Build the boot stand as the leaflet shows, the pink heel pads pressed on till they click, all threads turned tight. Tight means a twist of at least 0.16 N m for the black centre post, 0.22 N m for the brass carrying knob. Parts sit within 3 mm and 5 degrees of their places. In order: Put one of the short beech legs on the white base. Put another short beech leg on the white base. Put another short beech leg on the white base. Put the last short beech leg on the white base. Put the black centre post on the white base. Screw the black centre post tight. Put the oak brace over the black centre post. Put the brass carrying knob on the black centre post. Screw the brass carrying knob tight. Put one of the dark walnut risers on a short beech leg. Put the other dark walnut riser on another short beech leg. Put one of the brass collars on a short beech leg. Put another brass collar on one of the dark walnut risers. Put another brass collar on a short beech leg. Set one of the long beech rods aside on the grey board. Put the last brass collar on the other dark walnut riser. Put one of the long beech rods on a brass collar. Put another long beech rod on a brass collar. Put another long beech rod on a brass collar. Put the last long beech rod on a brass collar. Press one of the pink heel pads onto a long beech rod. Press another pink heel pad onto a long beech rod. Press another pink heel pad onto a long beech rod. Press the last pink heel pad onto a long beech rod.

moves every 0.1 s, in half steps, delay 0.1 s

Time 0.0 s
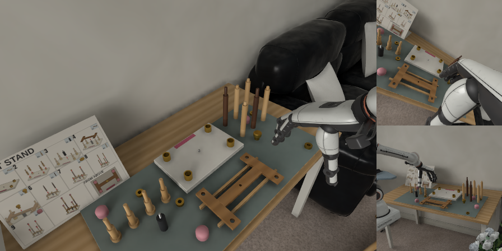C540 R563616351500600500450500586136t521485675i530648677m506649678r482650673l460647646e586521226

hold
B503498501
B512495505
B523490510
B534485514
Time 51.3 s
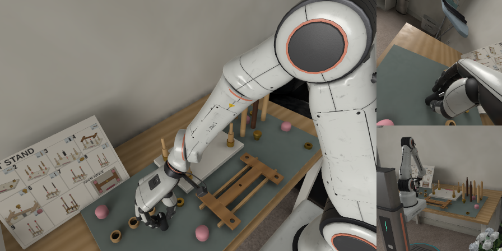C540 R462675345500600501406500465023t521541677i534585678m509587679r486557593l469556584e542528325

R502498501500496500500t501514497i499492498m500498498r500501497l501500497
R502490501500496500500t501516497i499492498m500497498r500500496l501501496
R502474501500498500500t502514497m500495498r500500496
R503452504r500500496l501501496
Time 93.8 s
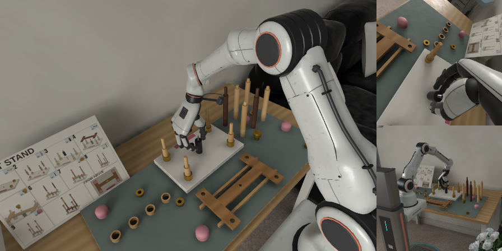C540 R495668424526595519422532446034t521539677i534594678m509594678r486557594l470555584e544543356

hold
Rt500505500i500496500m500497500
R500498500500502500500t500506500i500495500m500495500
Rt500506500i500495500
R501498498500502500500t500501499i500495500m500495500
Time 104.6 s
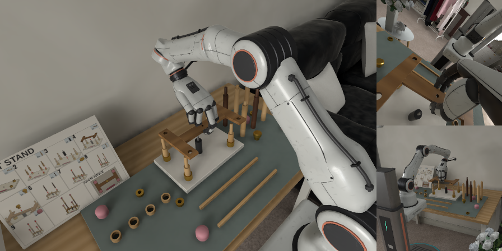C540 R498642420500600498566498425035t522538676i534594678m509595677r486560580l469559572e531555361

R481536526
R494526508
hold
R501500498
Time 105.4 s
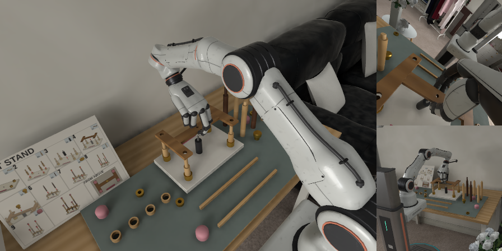C540 R496649424499600501566501425035t522538676i534594678m509595677r486560580l469559572e529559363

R501512498
R501512498503500499500
R503522499
R503532499
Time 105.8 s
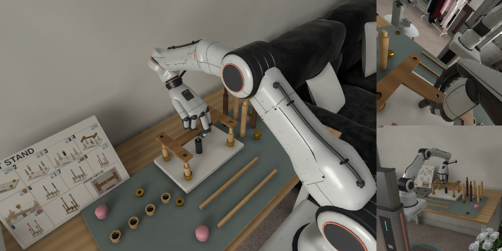C540 R495652424500600503567503426035t522538676i534594678m509595677r486560580l469559572e529559363

R501538498
R501538498
R501534498
R503526499
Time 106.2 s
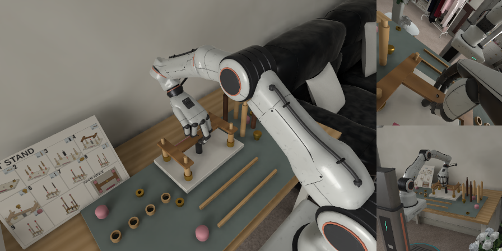C540 R495662424500600503567502426035t522538676i534594678m509595677r486560580l469559572e527562365

R503512499
hold
hold
R500500500500498500500t502513497i499493498m499494498
R501500498500496500500t501504499i500498499m500498499
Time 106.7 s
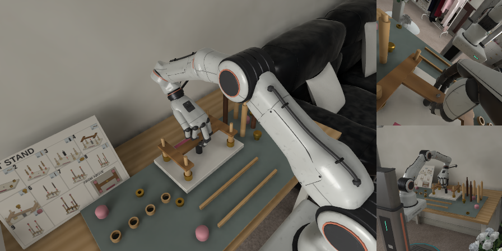C540 R495664424500600503567502426035t522538676i534594678m509594677r486560580l469559572e527563365

R503500499500496500500t500499500i500501500m500501500
R503500499500496500500i500501500
R501500498500496500500t499499500i500502500m500502500
R501496498500496500500t500498500i500502500m500503500
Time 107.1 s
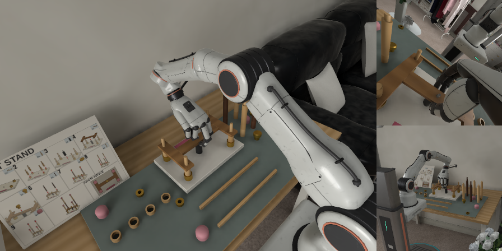C540 R496664424500600503569502428039t522536677i534596678m509596677r486560580l469559572e527563365

R501480498t500494500i500506500m500506500r500499502l500499502
R501460498t500493500i500506500m500506500r500496504
R502438501t500496500r500498508l501497507
R503424499r500499506l501498505
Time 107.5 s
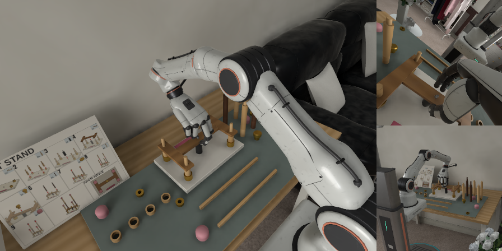C540 R495660424500600503570502429049t522531677i534602678m509601677r486558582l469558574e527561364

R503412499500498500500r500500504
R506410501500496500500r500500503l501498504
R526432507500486500500r500500503
R548464512498474499500r500500503l501499503
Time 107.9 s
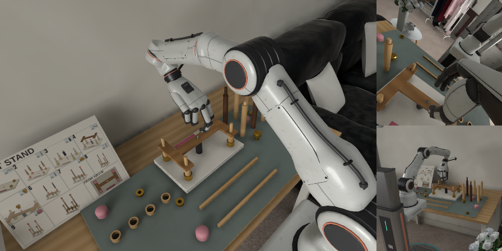C540 R497639425499600503572503431052t522530677i534603678m509603677r486557589l470555581e531553359

R561490517499466497500r500500503l500501502
R565504519499464497500r500500503
R566512517499464497500l500501502
R568512518501462498500
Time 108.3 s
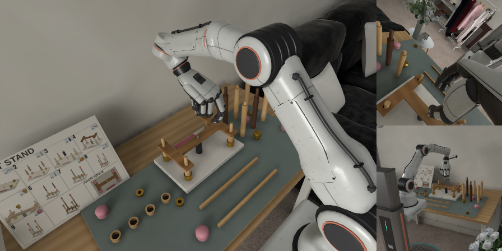C540 R509638429498600502588503452052t522530677i534603678m509603677r486557593l470555584e537546355

R565512519501464498500m500500501
R567512520499464497500
R565512519499462497500
R566510517501462498500
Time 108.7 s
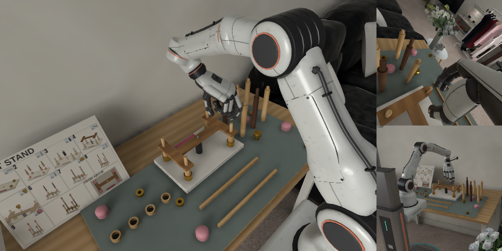C540 R523641433498600501598502478052t522530677i534603678m509603678r486557594l470556585e543539351

R566510517501464498500
R567512520502464496500
R563512518501464498500
R566512517501462498500
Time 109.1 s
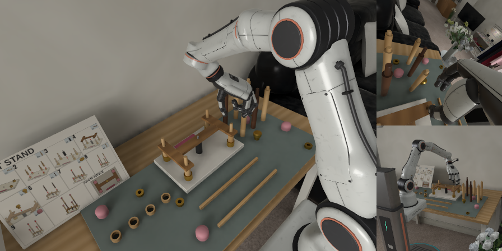C540 R537644437498600500600502506052t522530677i534603678m509603678r486557594l470556585e550534346

R566512517503464499500
R565516519503464499500
R565526519501462498500
R563538518501464498500
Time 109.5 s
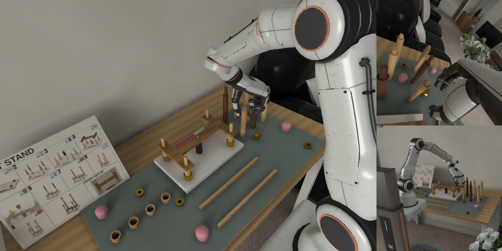C540 R551647442498600500594502534052t522530677i534603678m509603678r486557594l470556585e557530342

R554556513501470498500
R544574510503476499500
R527582505503484499500
R512580502
